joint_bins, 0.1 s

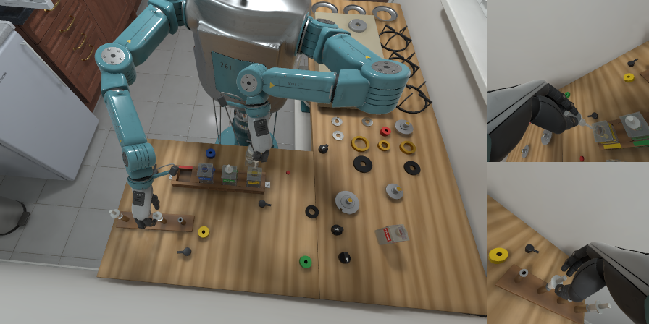R joints 97 13 -107 58 70 -49 51, 679 -88 137, 0 0 -100, 99 12 0, 28, tips 15 25 124, 24 68 125, 7 68 125. L joints 120 35 -103 128 76 -102 125, 429 168 261, 0 0 -100, -80 -60 0, 0, tips 15 -37 124, 25 -52 126, 7 -52 126. Torso joints 320. Base. Camera 750 233 893, -40 -14 -90, -33 94 1

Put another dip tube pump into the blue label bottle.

127 128 128 127 127 129 129 54 128 128 128 128 128 128 128 127 128 128 128 128 128 128 128 128 0 128 128 128 128 128 128 128 128 128 128 128 128 128
